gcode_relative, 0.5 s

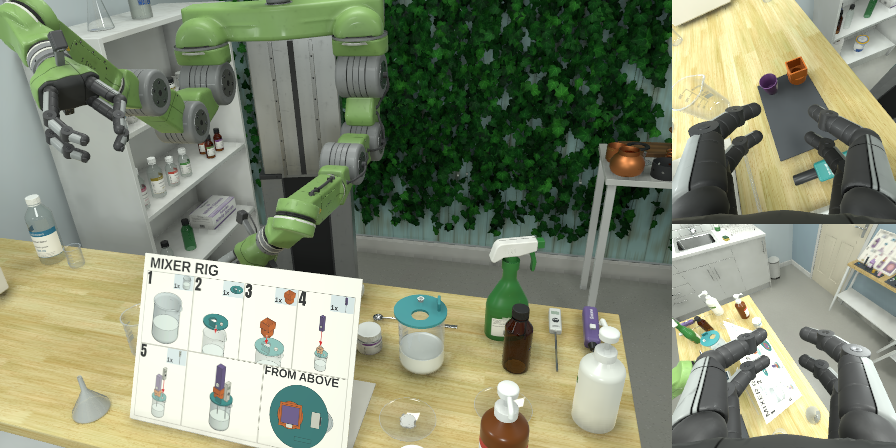R 764 -150 518, 57 58 -57, 71 -70 0, 35, tips 18 -26 147, 18 25 147, -18 26 147, -18 -26 147. L 500 -86 112, -29 -67 -68, -81 55 -20, 52, tips 18 34 147, 18 -34 147, -18 -34 147, -18 34 147. Base. Camera 1507 266 769, -88 -10 -47, -8 99 -7

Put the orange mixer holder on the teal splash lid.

T1 G91 G1 X-0.3 Y-0.3 Z0.0 A0.0 B0.0 C0.0 S35.0
T2 G91 G1 X-70.4 Y-63.0 Z-3.1 A-0.6 B12.6 C14.4 S51.8
